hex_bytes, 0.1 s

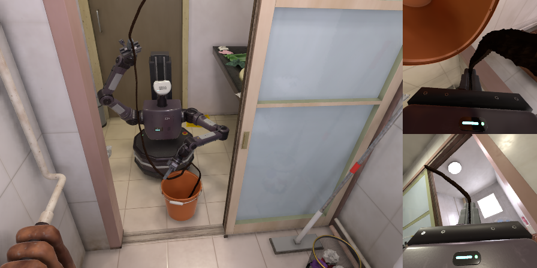R -349 372 1371, 24 -67 -70, -80 27 -53, 4. L -189 1208 1245, -54 64 -55, 12 -59 -80, 4. Camera 1556, 2 56 83, 100 -4 0

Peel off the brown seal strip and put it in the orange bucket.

800800800800800800FF08067FC800800800800FF0
